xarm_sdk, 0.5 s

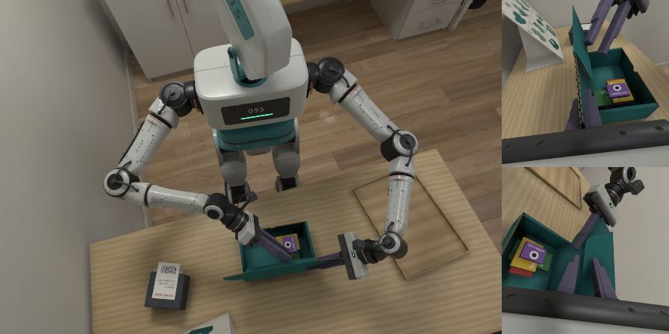R 540 20 183, 54 68 -50, 69 0 73, 26. L 578 99 118, 1 -82 -57, -100 -1 1, 2. Base. Camera 709 -34 1174, -43 -1 -90, 14 99 -7
right.set_servo_cartesian([540.1, 19.8, 182.5, 124.7, -27.8, 123.8])
right.set_gripper_position(172)
left.set_servo_cartesian([577.8, 99.3, 117.9, 179.5, -55.0, -89.0])
left.set_gripper_position(16)
base.move(0.0, 0.0, 0.0)

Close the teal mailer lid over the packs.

right.set_servo_cartesian([514.8, -38.8, 219.2, 141.1, -34.7, 114.4])
right.set_gripper_position(293)
left.set_servo_cartesian([577.3, 98.6, 117.8, 179.8, -54.9, -89.7])
left.set_gripper_position(0)
base.move(-0.1, -0.1, 0.0)
